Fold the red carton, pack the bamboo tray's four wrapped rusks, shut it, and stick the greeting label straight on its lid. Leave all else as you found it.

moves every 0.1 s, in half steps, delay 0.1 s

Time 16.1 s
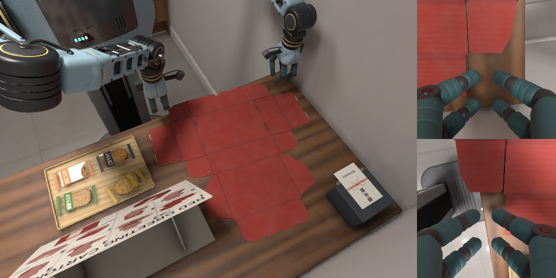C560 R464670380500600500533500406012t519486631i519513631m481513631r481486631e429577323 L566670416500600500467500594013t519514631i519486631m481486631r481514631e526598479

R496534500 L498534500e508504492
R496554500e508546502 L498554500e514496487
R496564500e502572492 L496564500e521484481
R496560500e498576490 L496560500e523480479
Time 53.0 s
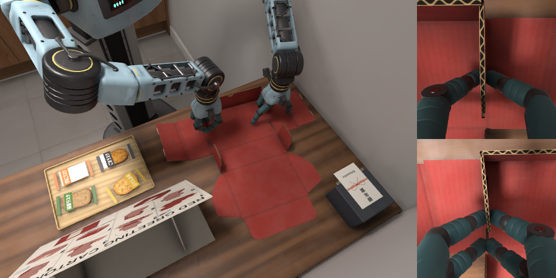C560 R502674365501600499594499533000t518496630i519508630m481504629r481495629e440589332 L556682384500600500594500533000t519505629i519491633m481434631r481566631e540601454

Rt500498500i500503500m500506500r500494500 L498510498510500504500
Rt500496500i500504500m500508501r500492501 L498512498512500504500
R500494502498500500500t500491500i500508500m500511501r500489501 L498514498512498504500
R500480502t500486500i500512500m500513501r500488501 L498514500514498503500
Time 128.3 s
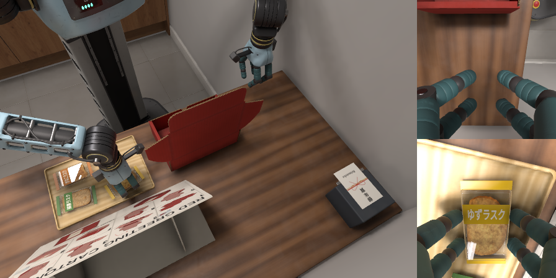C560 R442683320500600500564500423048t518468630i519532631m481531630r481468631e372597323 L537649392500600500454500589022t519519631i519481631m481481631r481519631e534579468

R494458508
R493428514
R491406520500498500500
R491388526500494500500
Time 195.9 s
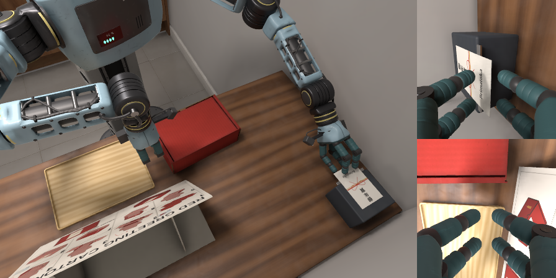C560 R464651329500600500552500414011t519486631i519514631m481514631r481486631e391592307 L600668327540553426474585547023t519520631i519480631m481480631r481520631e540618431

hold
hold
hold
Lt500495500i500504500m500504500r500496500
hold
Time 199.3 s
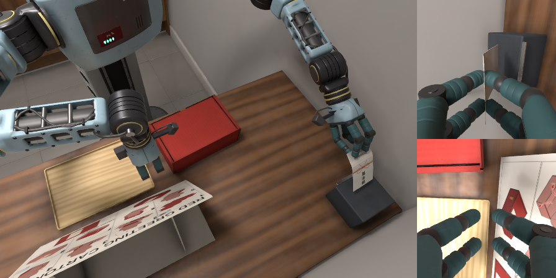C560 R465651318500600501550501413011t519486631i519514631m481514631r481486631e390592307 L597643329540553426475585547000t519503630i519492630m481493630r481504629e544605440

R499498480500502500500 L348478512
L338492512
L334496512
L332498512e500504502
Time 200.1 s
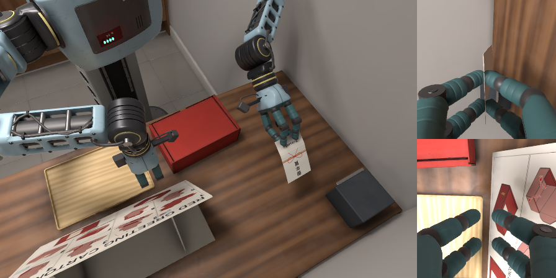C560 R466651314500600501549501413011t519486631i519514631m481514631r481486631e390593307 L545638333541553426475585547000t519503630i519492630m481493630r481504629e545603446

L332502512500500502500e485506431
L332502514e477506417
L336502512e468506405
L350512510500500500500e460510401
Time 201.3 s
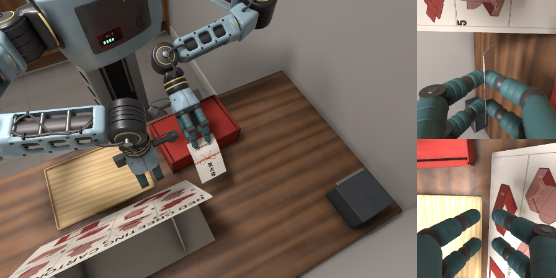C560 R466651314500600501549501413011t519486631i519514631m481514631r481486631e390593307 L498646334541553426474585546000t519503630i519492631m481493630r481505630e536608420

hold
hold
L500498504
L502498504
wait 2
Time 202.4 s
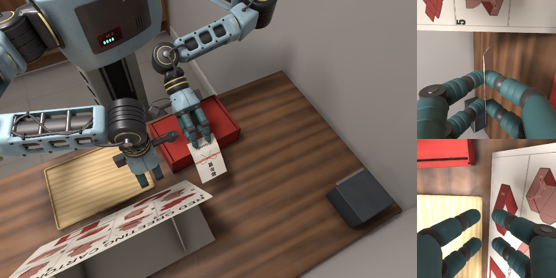C560 R466651314500600501549501413011t519486631i519514631m481514631r481486631e389593308 L498646335541553426474585547000t519503630i519492631m481493630r481505630e535608422

R495492514 L497492514 B455510510
B458510510
B471507507
hold
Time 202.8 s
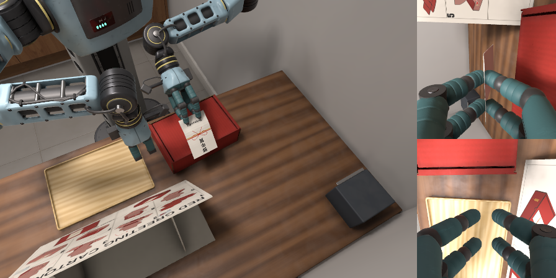C560 R459650333501600500551499414012t519486631i519514631m481514631r481486631e383593322 L491645354543552427473585545000t519503630i519492631m481493630r481505630e527608441

hold
Li500520489r500487494
hold
hold
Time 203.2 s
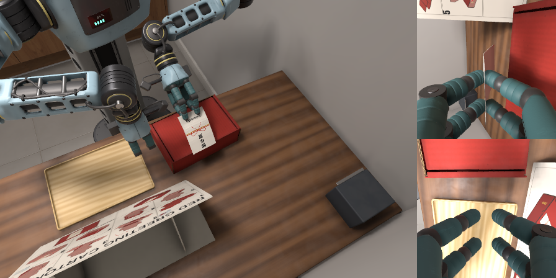C560 R459652333500600501552501414012t519486631i519514631m481514631r481486631e383593325 L491646354543553428473584546000t519503630i519492631m481493630r481505630e525608444

hold
hold
hold
hold
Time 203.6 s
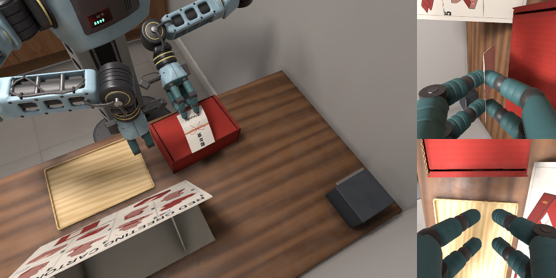C560 R458651334501600500552500415012t519486631i519514631m481514631r481486631e382593325 L490645356544553427473585545000t519503630i519492631m481493630r481505630e525608444

hold
hold
L493506514
L487516523500498500500
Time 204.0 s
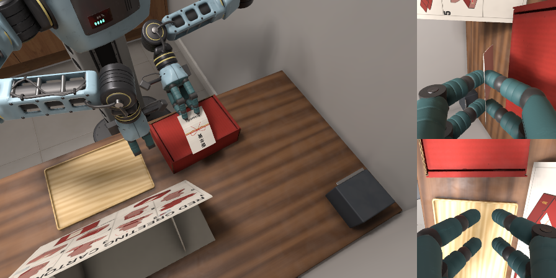C560 R458651334500600500552500415012t519486631i519514631m481514631r481486631e382593325 L490646355544553427473585545000t519503630i519492631m481493630r481505630e525608444

L483522529
R502500504 L481524531502498502500
R520502509498500500500 L483526529506500504500
R545504514496500498500 L485528529510500506500
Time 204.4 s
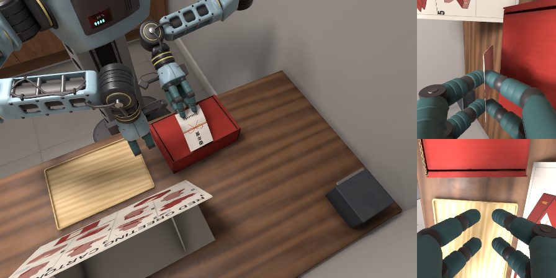C560 R459651334500600500552500415012t519486631i519514631m481514631r481486631e382593325 L488649359544553428472585545000t519503630i519492631m481493630r481505630e525610444

R577506523494500496500 L487530527516500509500
R605508530494500496500 L487534525523500513500
R625512537492500494500 L489538520529500517500e500502500
R634514541490500494500 L491538516531500519500
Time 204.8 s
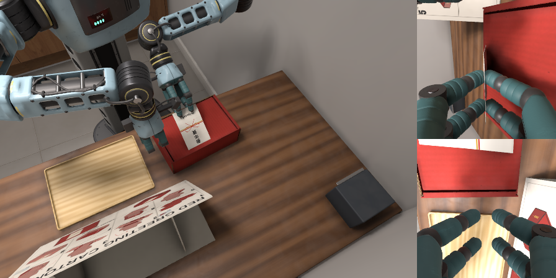C560 R469652337501600498552497414012t519486631i519514631m481514631r481486631e393593326 L486654363541561432469579552000t519503630i519492631m481493630r481505630e525613444

R634522541490500492500e626504547 L492538512531500519500i500521488r500488494
R622530539492500492500 L494534508527500519500
R587546529 L496522504519500513500
R549560516 L498510502510500508500
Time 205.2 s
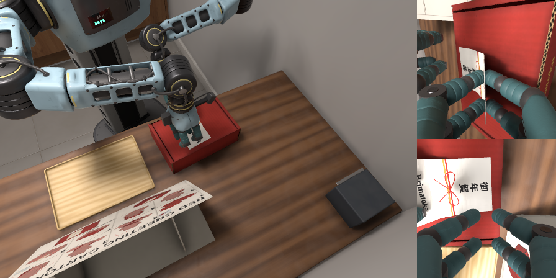C560 R490655343503600493552492415012t519486631i519514631m481514631r481486631e413593332 L484661366535575444461566564000t519503630i519492631m481493630r481505630e525613444

R518560507
R504546502498500498500
R500526502
hold
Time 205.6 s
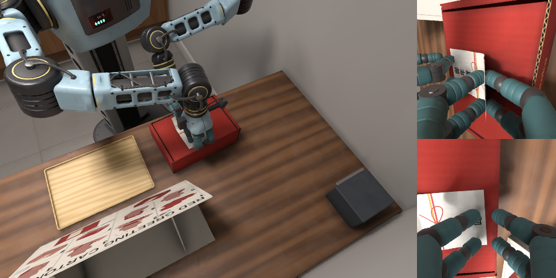C560 R497665344505600492551490415012t519486631i519514631m481514631r481486631e420598335 L484662366532579447459562567000t519503630i519492630m481493630r481505630e525614444

R498506502 L498500502
hold
hold
Rt500499501r500498501
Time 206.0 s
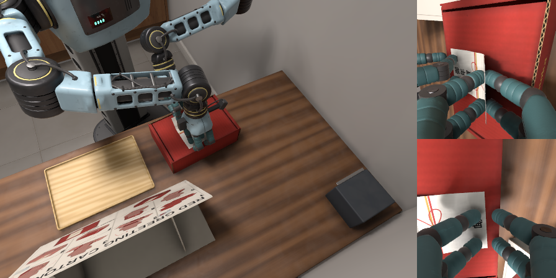C560 R497665345505599491551490415011t519487630i519514631m481514631r481487630e420598335 L484662366532579447459562567000t519503631i519492630m481493630r481505630e525614444

hold
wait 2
Rt500498501r500497501 L498500500
hold
Rr500497502
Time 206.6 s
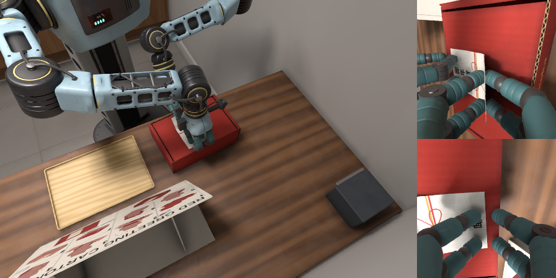C560 R497665345505600492552490415011t519487631i519514631m481514631r481487631e420599335 L484662366532579447459562567000t519503631i519492630m481493630r481505630e524614444

hold
hold
Lt500495498i500511495m500509496r500494498
Rt500498501r500496501 Lt500499500i500499500m500501500r500501500
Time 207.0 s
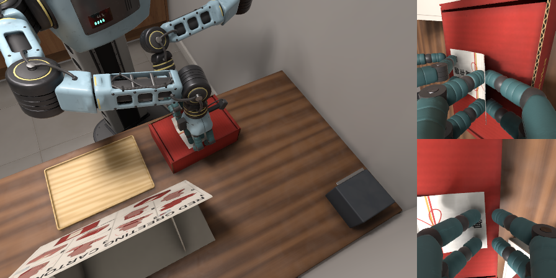C560 R497665345505600491551490415011t519486631i519514631m481514631r481487631e420599335 L484662366532579447459562567000t519503631i519492630m481493630r481505630e524614444

Lt500502500i500498500m500498500r500502500
Lt500504500i500496500m500496500r500504500
Lt500513500i500490500m500489500r500511501
Lt500520499i500487500m500485500r500519501
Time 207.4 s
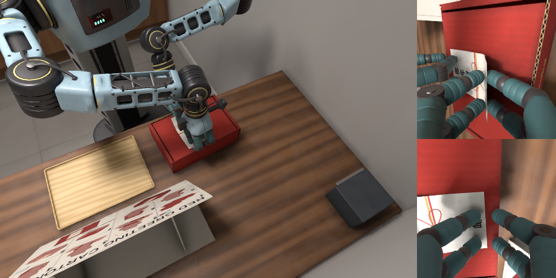C560 R497665345505599491551490415011t519486631i519514631m481514631r481486631e420599335 L484662366532579447459562567006t519509631i519487631m481489631r481509630e524614444

Rt500497501 Lt500519498i500491500m500490500r500520500
Lt500514498r500518500
Lt500509499m500498500r500512500
Lt500499500i500505499m500504499r500497500
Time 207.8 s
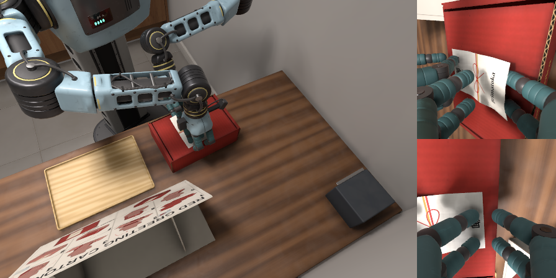C560 R497665345505600492552490415013t518484631i519514631m481514631r481484631e420598335 L484663365532579447459562567032t519527630i519479631m481479631r481527630e524614444

Rt500500501 Lt500490500i500512497m500512497r500485498
Rr500499501 Lt500485498i500518494m500518494r500477495
Rt500501500r500500501 Lt500488498i500516494m500516494r500480494
Lt500493499i500510497m500510497r500488497
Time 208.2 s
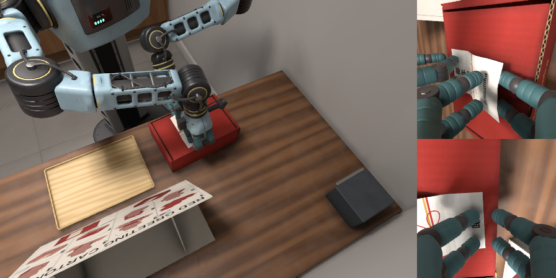C560 R497665345505600492552490415012t518485632i519514631m481514631r481485632e420598335 L484662366532579447459562567007t519515628i519492627m481491627r481513628e525614444

Lt500499501i500500502m500500502r500498501
Lt500501501i500496503m500498502r500501502
L500500500t500503501i500495503m500496502r500503502
Rr500499500 Lt500508502i500484503m500486503r500513503
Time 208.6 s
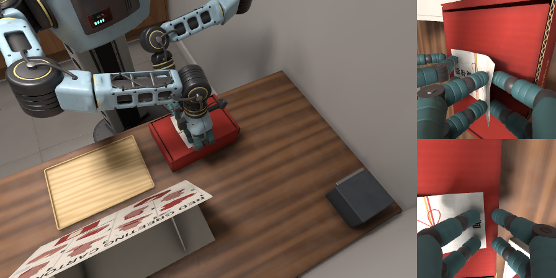C560 R497665345505600492551490415012t518486631i519514631m481514631r481486631e420599335 L484662366532579447459562567003t519513629i519494628m481493628r481509628e525614444

Lt500509502i500485503m500485503r500516503
Lr500515502
Lr500510502
Lr500507501
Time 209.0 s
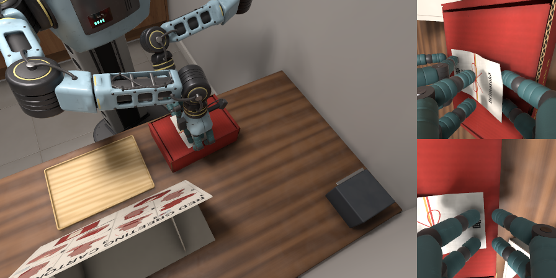C560 R497665345505600492552490415012t518486631i519514631m481514631r481485631e420599335 L484662366532579447459562567026t519522631i519480631m481479631r481524631e525614444

Rr500500501 L498500504
L496498506r500502500
L494500508r500501500
L494498510r500501500
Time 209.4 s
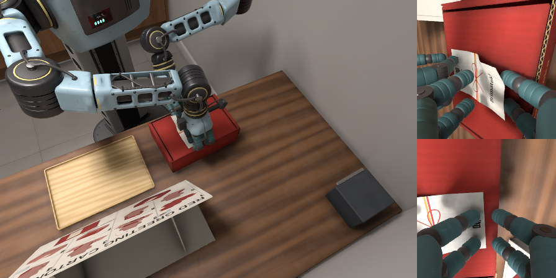C560 R497665345505600492551490415012t518486631i519514631m481514631r481485631e420598335 L484662366532579447459562567028t519522631i519479631m481478631r481527632e525614444

L494500508r500497499
L494500508r500495499
Rt501500500 L494500508
Rr500501500 L494500508
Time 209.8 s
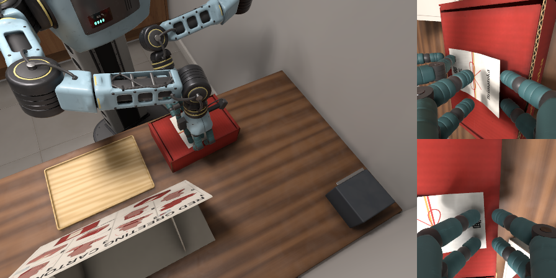C560 R497665345505600492551490415012t518486631i519514631m481514631r481486631e420599335 L483662367532579447459562567028t519522631i519479631m481478631r481524631e525614444

hold
hold
L500500500
Rt500499500
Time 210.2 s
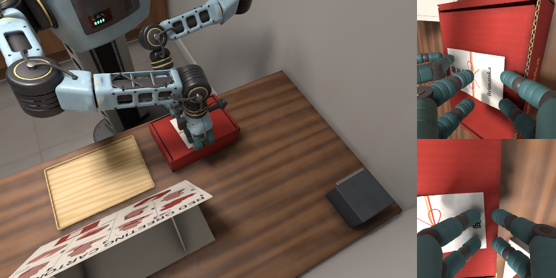C560 R497665345505600491551490415011t519486631i519514631m481514631r481486631e420599335 L483662368532579447459562567028t519522631i519479631m481478631r481522631e525614444

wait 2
R500504500t499499500 L491496514
R502504500500502498500 L481494533
L470494553496500498500
L463502567492502494500e502508508
